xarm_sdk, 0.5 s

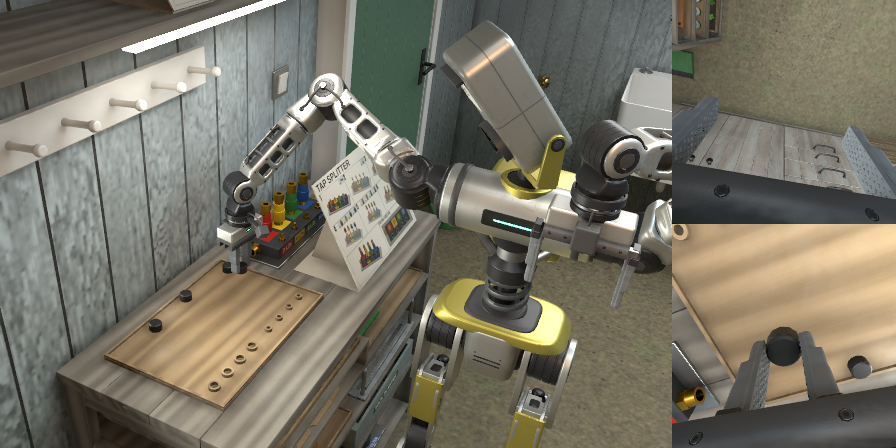R 108 -605 926, 0 0 -100, 99 -12 0, 28. L 381 136 1311, 0 0 -100, 0 100 0, 110. Base. Camera 1250 156 1857, -78 -35 -51, -44 89 6
right.set_servo_cartesian([107.8, -604.7, 925.9, 179.9, 0.1, 82.9])
right.set_gripper_position(213)
left.set_servo_cartesian([380.8, 135.6, 1311.2, -180.0, 0.1, -180.0])
left.set_gripper_position(850)
base.move(0.0, 0.0, 0.0)

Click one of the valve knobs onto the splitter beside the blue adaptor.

right.set_servo_cartesian([-10.7, -625.2, 955.0, 180.2, -0.1, 58.7])
right.set_gripper_position(122)
left.set_servo_cartesian([380.8, 135.4, 1311.3, -180.0, 0.1, -180.0])
base.move(-0.2, 0.0, 0.0)
